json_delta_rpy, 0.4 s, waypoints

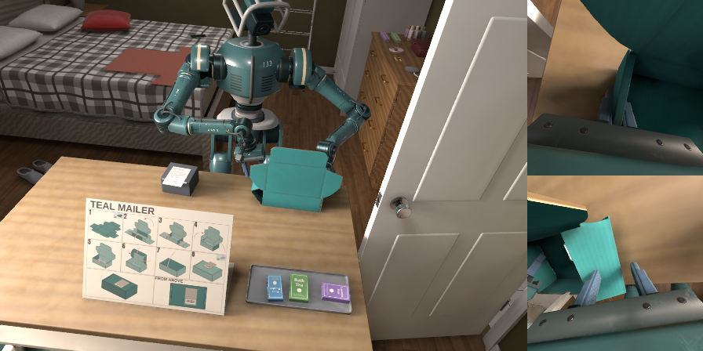R 410 13 92, 5 26 -97, -16 -95 -26, 53. L 487 274 20, 45 -7 -89, -16 -99 0, 9. Base. Camera 1552 -88 973, -78 9 -61, 7 100 7

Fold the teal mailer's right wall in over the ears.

{"right": {"position": {"x": 11.9, "y": 52.6, "z": -17.2}, "rotation": {"roll": -2.1, "pitch": -2.1, "yaw": -0.2}}, "left": {"position": {"x": 0.5, "y": -1.5, "z": -15.8}, "rotation": {"roll": -0.5, "pitch": -0.4, "yaw": 0.4}, "grip": 0.07}, "base": {"forward": -0.4, "left": 0.0, "turn_left": 0.0}}
